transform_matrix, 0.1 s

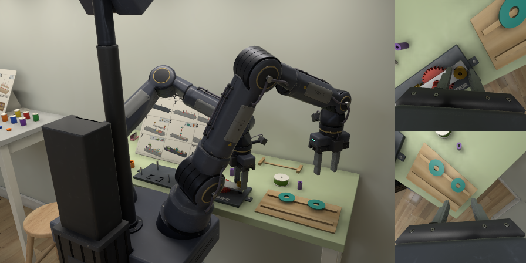R 355 -491 152, 0 0 -100, 71 -71 0, 50. L 317 -224 53, 0 0 -100, -63 -78 0, 38. Base. Camera -662 -608 663, 81 46 -37, 48 -87 -2
right matrix: 0.705 0.709 -0.003 0.355 0.709 -0.705 0.002 -0.491 -0.001 -0.003 -1.000 0.152; gripper: 0.050
left matrix: 0.777 -0.630 -0.002 0.317 -0.630 -0.777 0.002 -0.224 -0.003 -0.001 -1.000 0.053; gripper: 0.038
base: 0.000 0.000 0.000

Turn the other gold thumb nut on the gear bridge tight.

right matrix: 0.705 0.709 -0.002 0.356 0.709 -0.705 0.000 -0.491 -0.001 -0.002 -1.000 0.153
left matrix: 0.982 -0.191 -0.004 0.317 -0.191 -0.982 0.002 -0.224 -0.004 -0.001 -1.000 0.053
